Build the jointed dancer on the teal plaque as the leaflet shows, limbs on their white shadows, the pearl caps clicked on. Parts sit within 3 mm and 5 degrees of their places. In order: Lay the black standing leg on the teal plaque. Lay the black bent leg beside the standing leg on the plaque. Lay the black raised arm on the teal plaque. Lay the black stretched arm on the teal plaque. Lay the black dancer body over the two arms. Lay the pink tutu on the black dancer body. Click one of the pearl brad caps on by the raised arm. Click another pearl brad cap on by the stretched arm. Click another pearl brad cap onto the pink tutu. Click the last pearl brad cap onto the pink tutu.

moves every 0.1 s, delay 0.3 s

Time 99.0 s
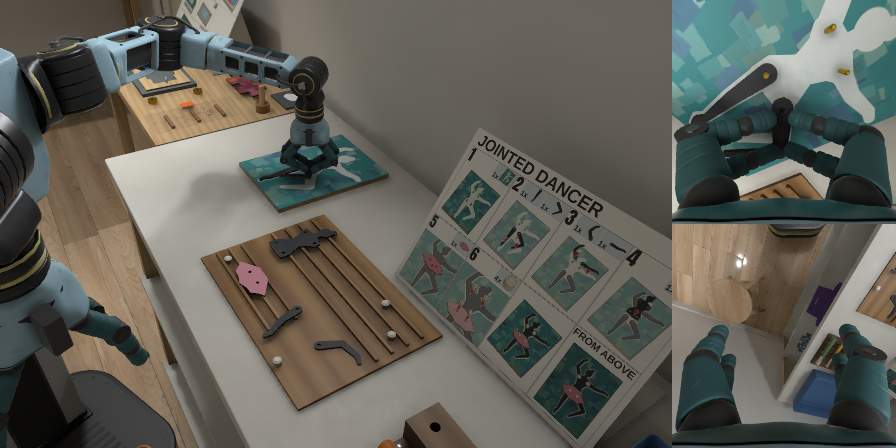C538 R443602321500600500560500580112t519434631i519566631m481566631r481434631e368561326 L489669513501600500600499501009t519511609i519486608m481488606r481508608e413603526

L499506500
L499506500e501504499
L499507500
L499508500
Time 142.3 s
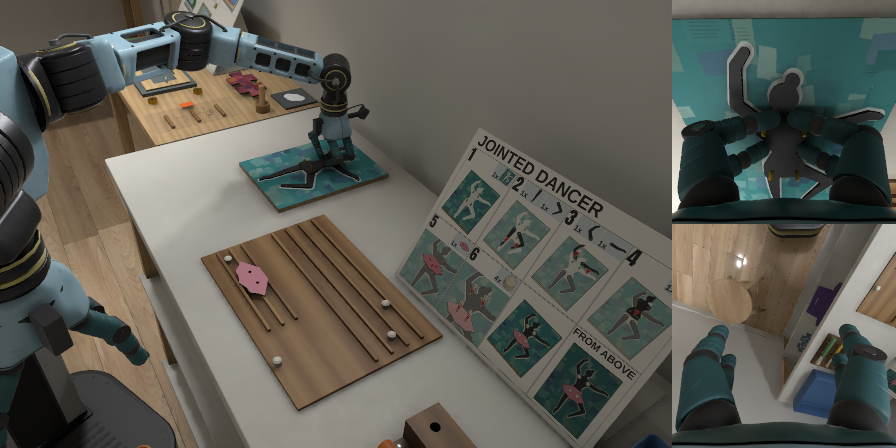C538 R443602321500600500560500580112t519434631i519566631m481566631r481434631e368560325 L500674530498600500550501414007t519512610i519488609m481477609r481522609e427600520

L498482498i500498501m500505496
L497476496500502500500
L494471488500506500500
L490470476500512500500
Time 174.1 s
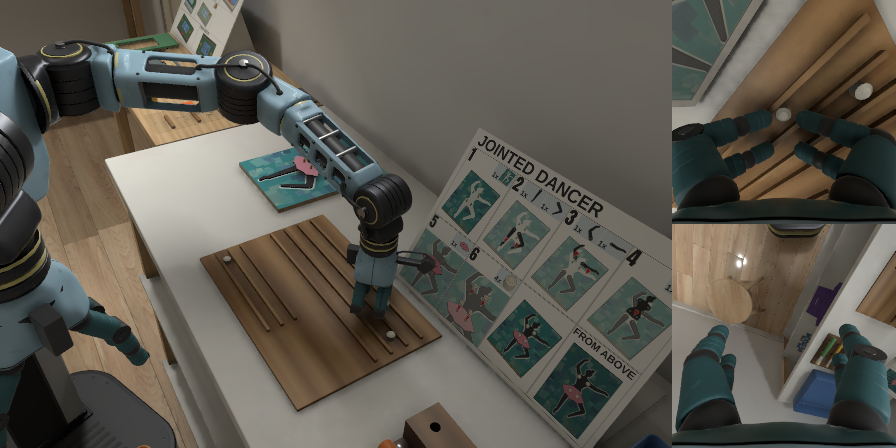C538 R443602321500600500560500580112t519434631i519566631m481566631r481434631e368560326 L519675418500600500476500403018t519517609i519483609m481483609r481518608e463598466

Lt500495500i500505500m500505500r500496500
Lt500500501i500500501m500505500r500496500
Lt500501500i500499500m500505500r500496501
Lr500496501
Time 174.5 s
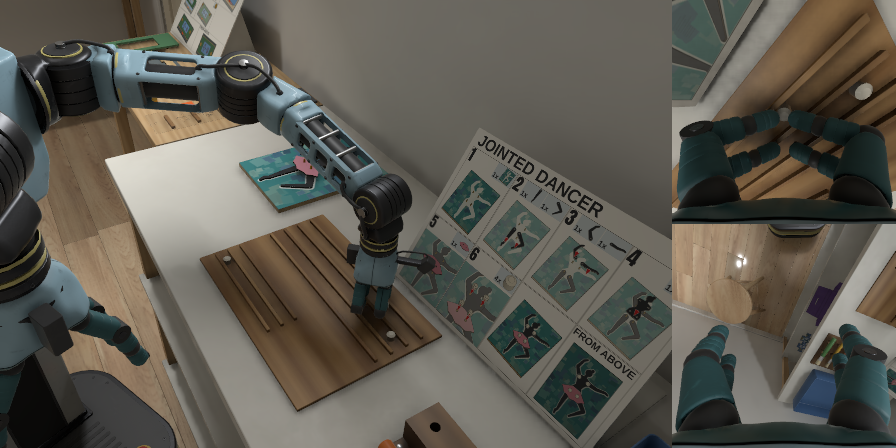C538 R443602321500600500560500580112t519434631i519566631m481566631r481434631e368560326 L519675418500600500476500403005t519511609i519489609m481490609r481513608e463598466

Lr500495500
Lt500499500i500502499m500501499r500499499
Lt500497499i500505498m500504497r500497497
hold
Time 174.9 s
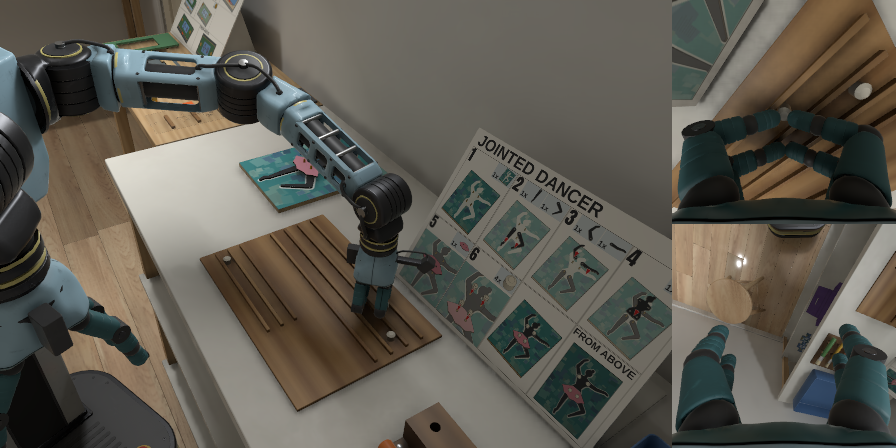C538 R443602321500600500560500580112t519434631i519566631m481566631r481434631e368560326 L519675418500600500476500403005t519511609i519489609m481495609r481508610e463598466

Lt500497498i500504498r500497497
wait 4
L498500500
hold
hold
L498495500
L498490500
L498480502
L498472504e500486507
L496467513500499500500
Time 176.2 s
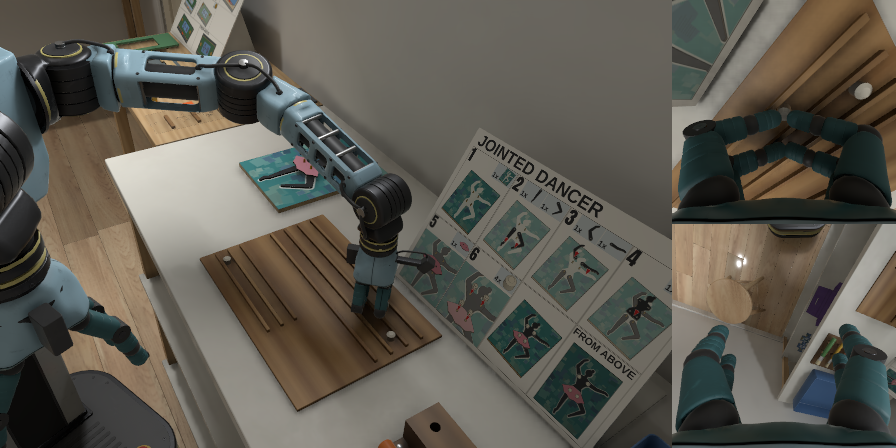C538 R443602321500600500560500580112t519434631i519566631m481566631r481434631e368560326 L519675418500600500476500403004t519510609i519490609m481495609r481508609e463598466

L494466523
L491470540500498500500
L488476555500498501500
L486485570500497501500
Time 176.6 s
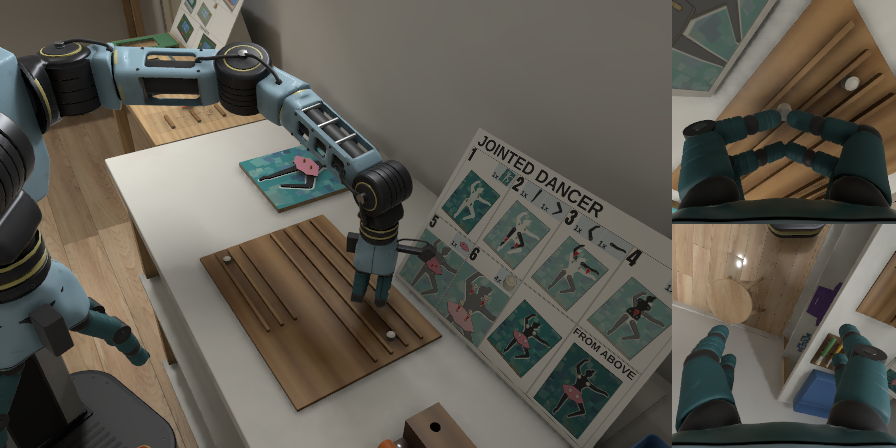C538 R443602321500600500560500580112t519434631i519566631m481566631r481434631e368560326 L519669419501600500476500403004t519510609i519490609m481495609r481508609e463594469

L484492579
L483497584500497501500
L482498585
L482499586500497501500
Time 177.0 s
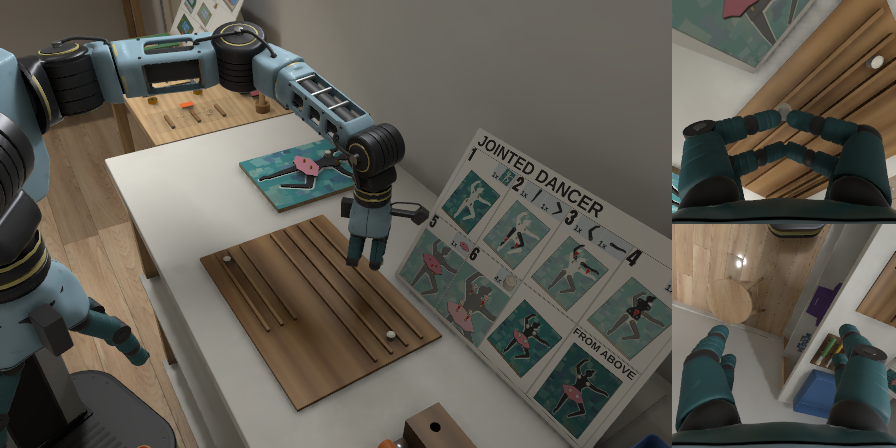C538 R443602321500600500560500580112t519434631i519566631m481566631r481434631e368560326 L516661433501600500478500402004t519510609i519490609m481495609r481508609e459591484

L482499587
L482500587501497500500
L482500588501497500500
L482500587501497500500e460513531
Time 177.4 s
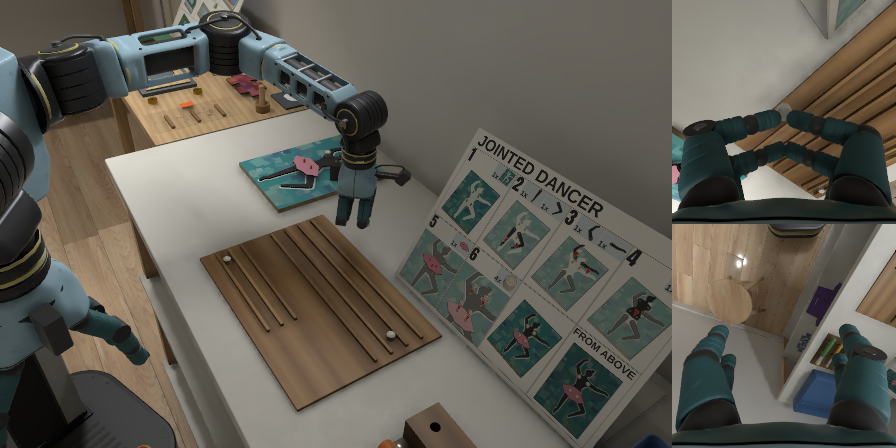C538 R443602321500600500560500580112t519434631i519566631m481566631r481434631e368560326 L511660458501600499480499402004t519510609i519490609m481495609r481508609e449593503

L482500587501497501500
L482500586501497501500
L482501585501497501500
L483502580501497500500
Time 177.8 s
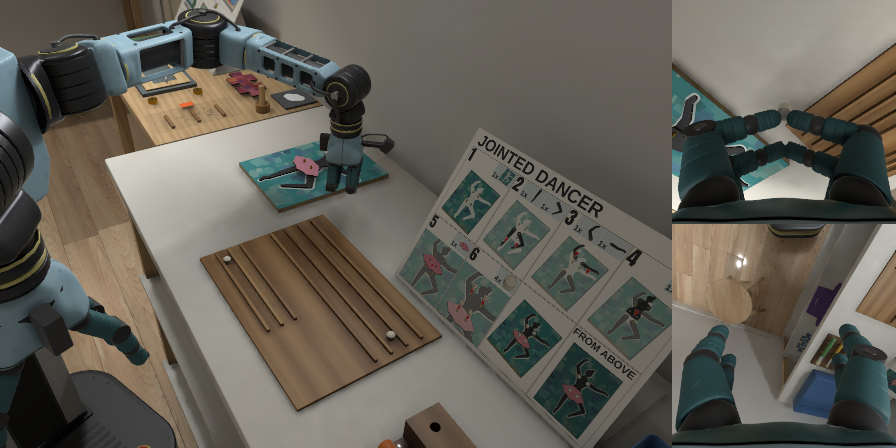C538 R443602321500600500560500580112t519434631i519566631m481566631r481434631e368560326 L506660485501600499483499401004t519510609i519490609m481495609r481508609e435596515

L485504572501497500500
L488506557
L491508541e492503503
L494509525501499500500e496503501
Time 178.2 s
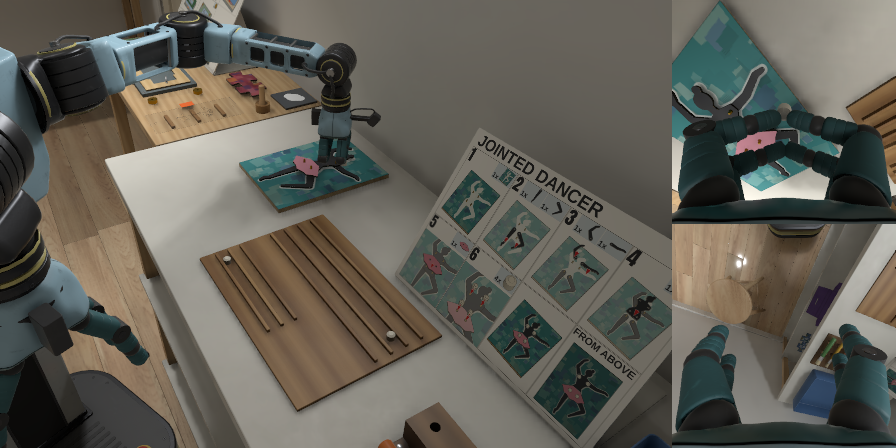C538 R443602321500600500560500580112t519434631i519566631m481566631r481434631e368560326 L501660510500600499486499401004t519510609i519490609m481495609r481508609e425599522

L496510513e499503500
L498510506e501502499
L498510503
L498509501
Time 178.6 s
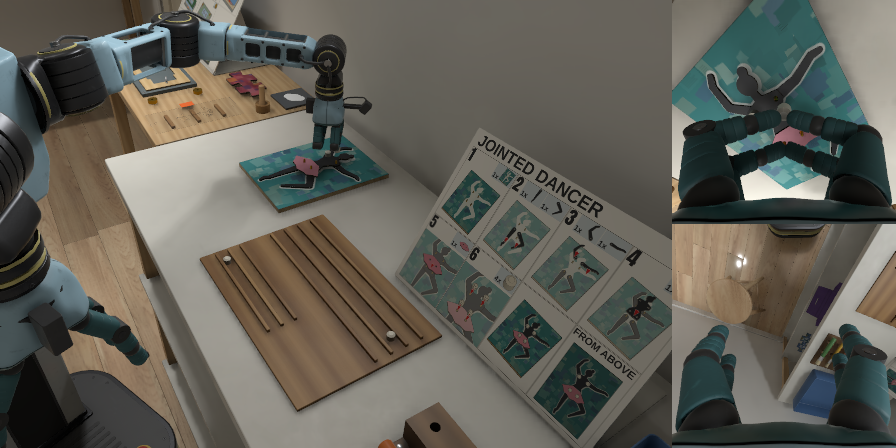C538 R443602321500600500560500580112t519434631i519566631m481566631r481434631e368560326 L498663525500600499488499401004t519510609i519490609m481495609r481508609e421600523

L499508500
L499506500
L499504500
hold
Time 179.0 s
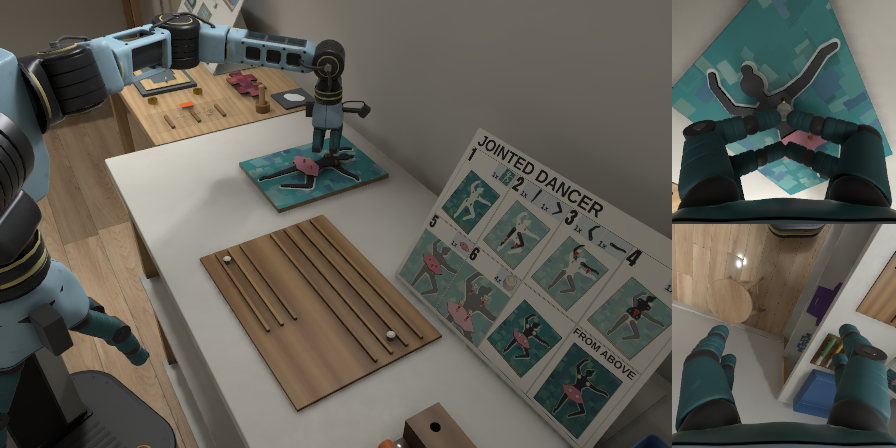C538 R443602321500600500560500580112t519434631i519566631m481566631r481434631e368560326 L498666527500600500489500401004t519510609i519490609m481495609r481508609e421601523

hold
Lt500498499i500505497
hold
hold
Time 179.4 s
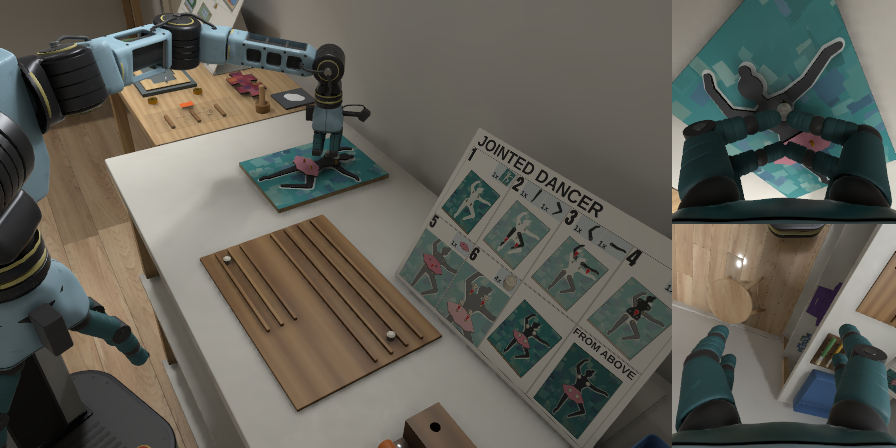C538 R443602321500600500560500580112t519434631i519566631m481566631r481434631e368560326 L498668527500600500489500401004t519510609i519490609m481495609r481508609e422601523

hold
hold
L499499499
hold
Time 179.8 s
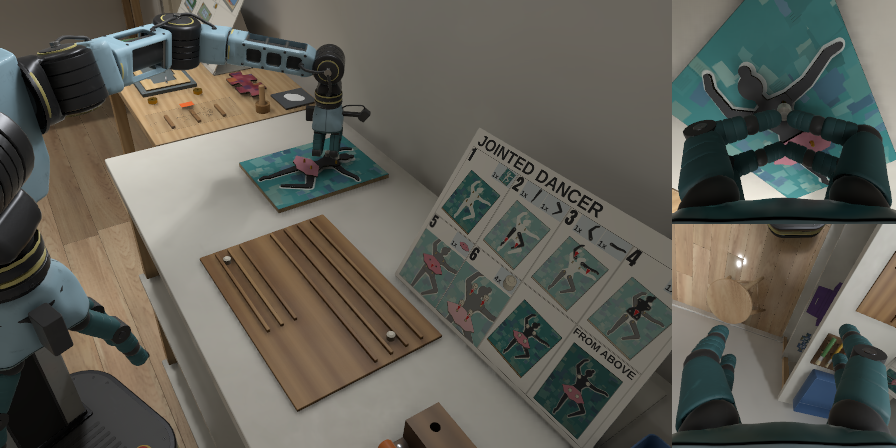C538 R443602321500600500560500580112t519434631i519566631m481566631r481434631e368560326 L498668527500600500489500401004t519510609i519490609m481495609r481508609e422601523

hold
L499500500
L499502500
L499504500
L499505500
L499506500
L499506500
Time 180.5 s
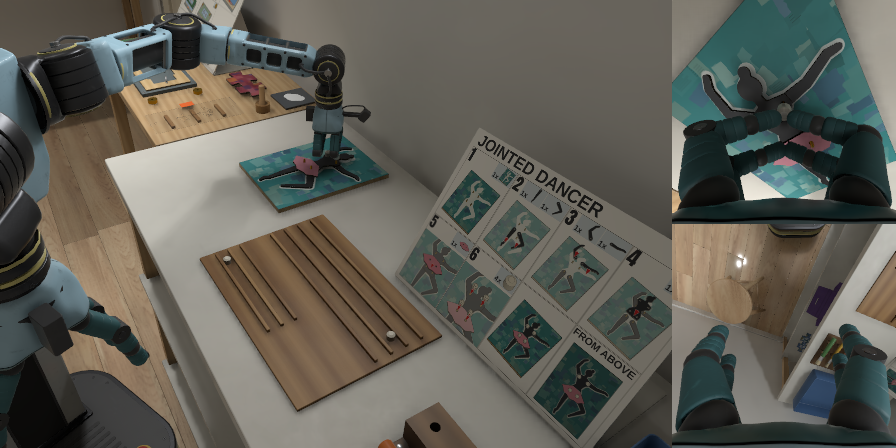C538 R443602321500600500560500580112t519434631i519566631m481566631r481434631e368560326 L498668527500600500489500401004t519510609i519490609m481495609r481508609e422601523

L499506500
L498506500
L498507500
L498507500
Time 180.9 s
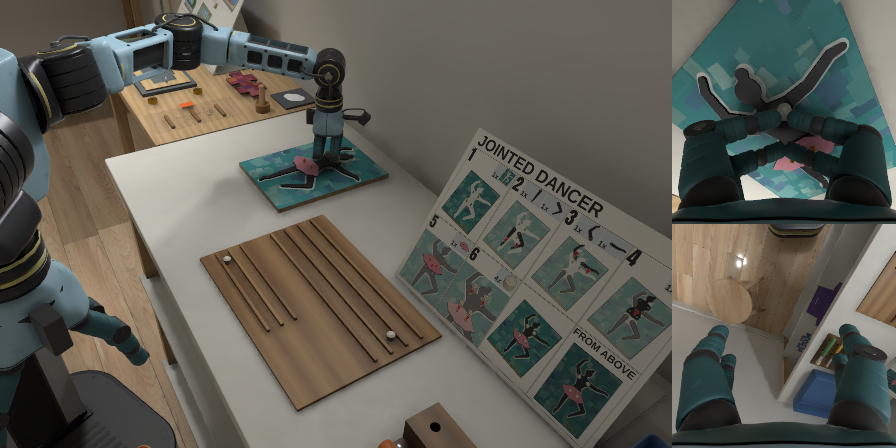C538 R443602321500600500560500580112t519434631i519566631m481566631r481434631e368560326 L498670527500600500489500401004t519510609i519490609m481495609r481508609e422601523

L499507500
L499506500
L499504500
L499501500
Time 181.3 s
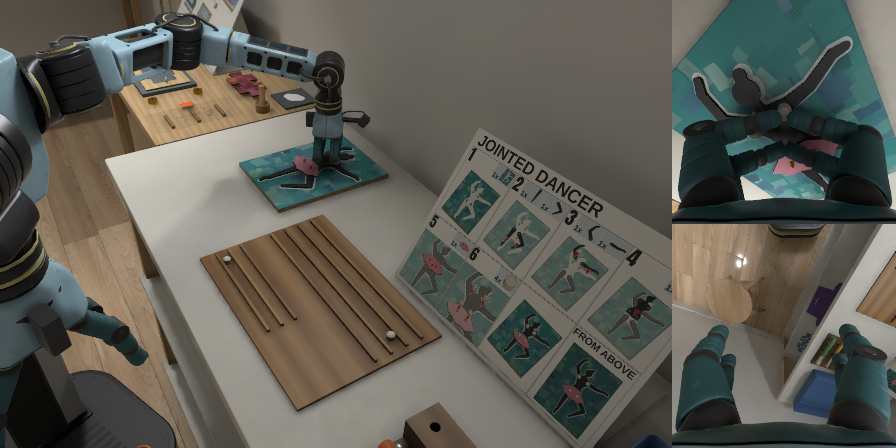C538 R443602321500600500560500580112t519434631i519566631m481566631r481434631e368560326 L498672527500600500489500401004t519510609i519490609m481495609r481508609e423601523

L499499500
L499497500
hold
hold
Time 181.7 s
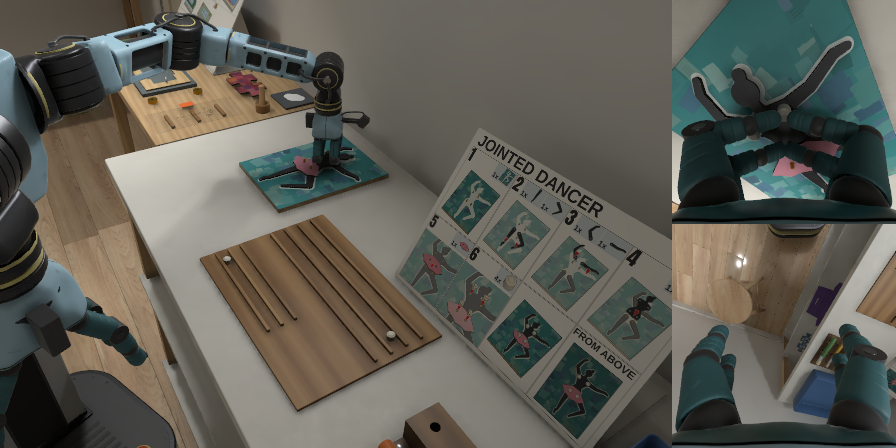C538 R443602321500600500560500580112t519434631i519566631m481566631r481434631e368561326 L498672527501600500489500401004t519510608i519490608m481495609r481508609e423601522

hold
L499498499
hold
hold
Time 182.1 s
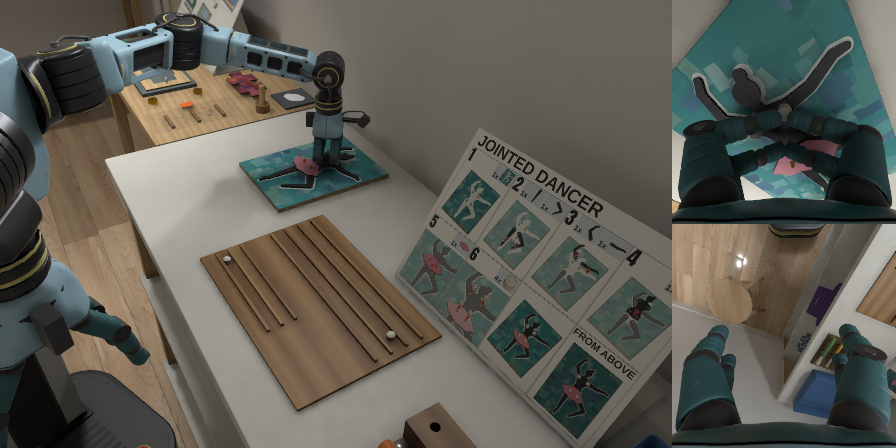C538 R443602321500600500560500580112t519434631i519566631m481566631r481434631e368561326 L498672527500600500489500401004t519510609i519490609m481495609r481508609e423601523

L499498500t500499499i500502498m500502499r500498499
L499497500t500501500i500500499m500499500r500499500
Lt500502500i500498500m500498500r500502500
L498497500t500505500i500495500m500496500r500505500
L498497500t500508500i500492500m500488500r500509500
L498497500t500506500r500508500
L499494500t500503500r500506500
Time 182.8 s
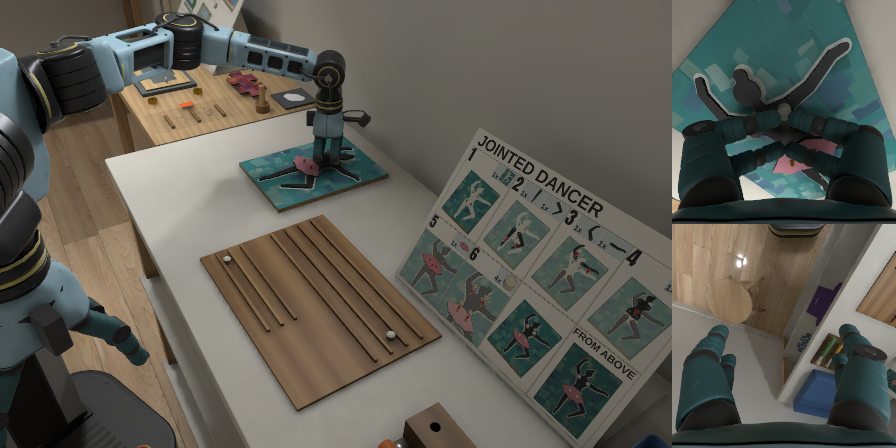C538 R443602321500600500560500580112t519434631i519566631m481566631r481434631e368560326 L498671527500600500489500401006t519512609i519489609m481493609r481509609e423601523

L499491499
L499485498
L499481495
L501477487e499500500
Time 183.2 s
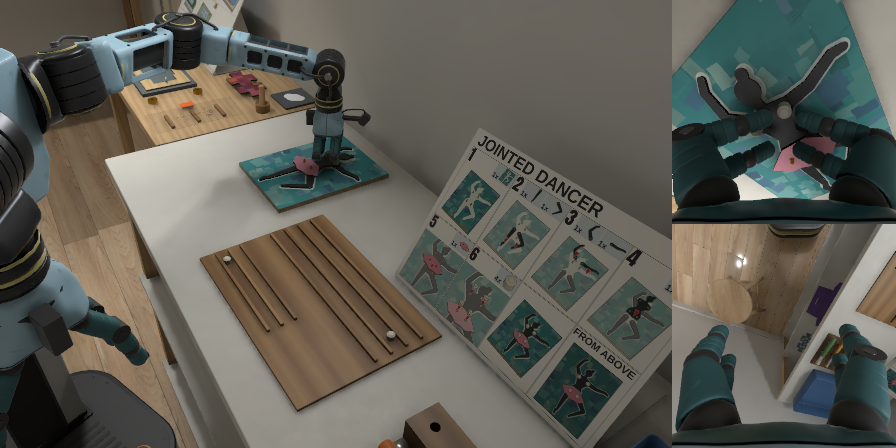C538 R443602321500600500560500580112t519434631i519566631m481566631r481434631e368560326 L498670527500600500489500401019t519518609i519482609m481483609r481517609e422600523

L502476476e502500499
L506479459e508500496
L508483444
L511489430
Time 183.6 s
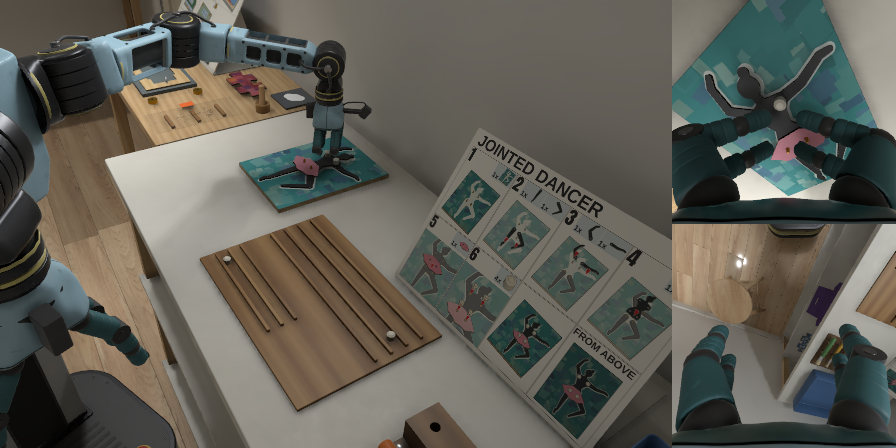C538 R443602321500600500560500580112t519434631i519566631m481566631r481434631e368560326 L498665525500600500489500401020t519518609i519482609m481482609r481518609e422600523

L511494421
L512497416
L512498414
L512498413
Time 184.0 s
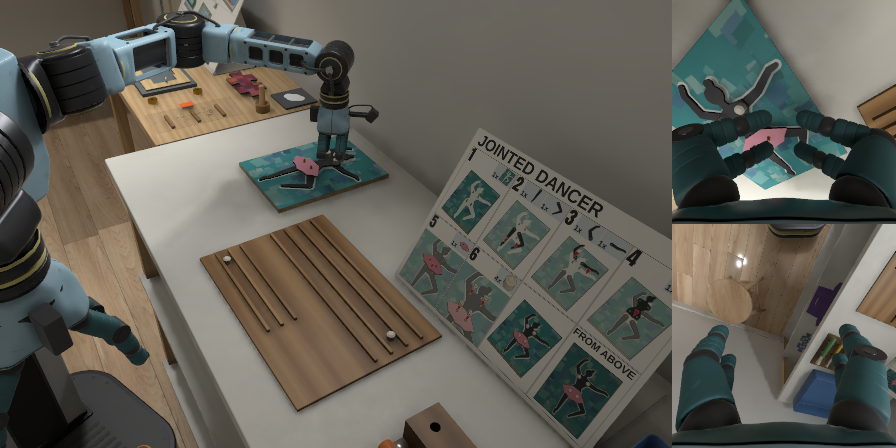C538 R443602321500600500560500580112t519434631i519566631m481566631r481434631e368560326 L501660508500600500489500401020t519518609i519482609m481482609r481518609e425600522

L512499412
L512499412
L513499412
L513499412e541488447
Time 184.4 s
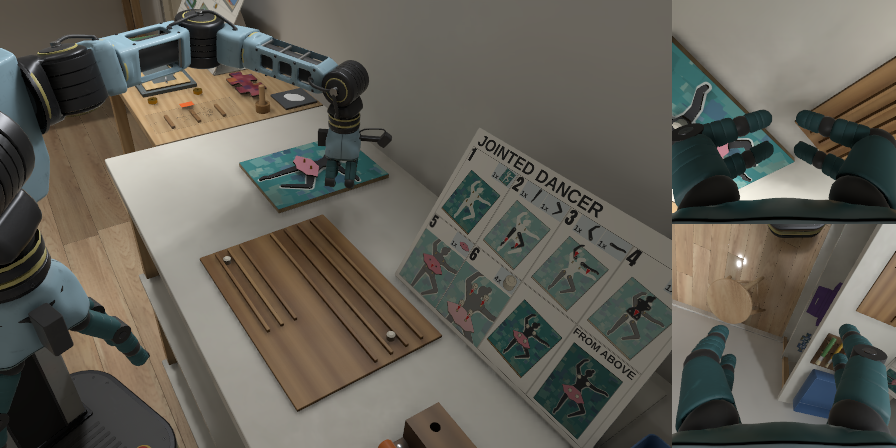C538 R443602321500600500560500580112t519434631i519566631m481566631r481434631e368560326 L506660482500600501489501401020t519518609i519482609m481482609r481518609e435596516

L513499412e540486441
L513499412e536489437
L513498413e532491431
L513498412e527496426
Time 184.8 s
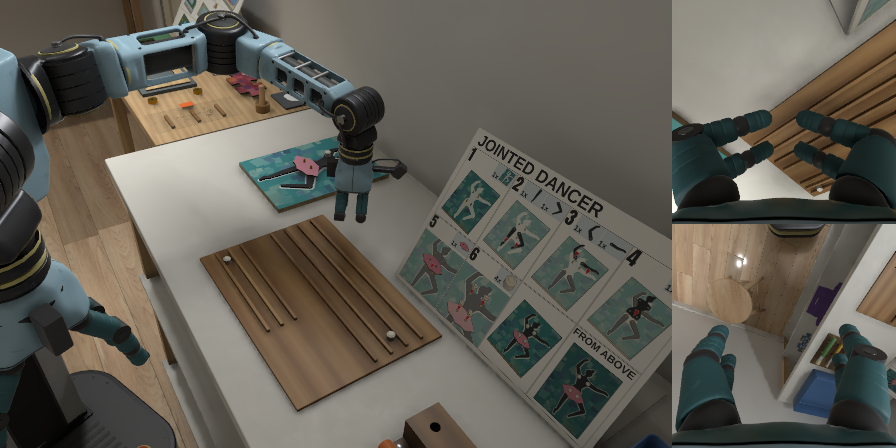C538 R443602321500600500560500580112t519434631i519566631m481566631r481434631e368560326 L511660456499600500489500401020t519518609i519482609m481482609r481518609e448593503

L513500413
L512502416
L510506422
L508509435
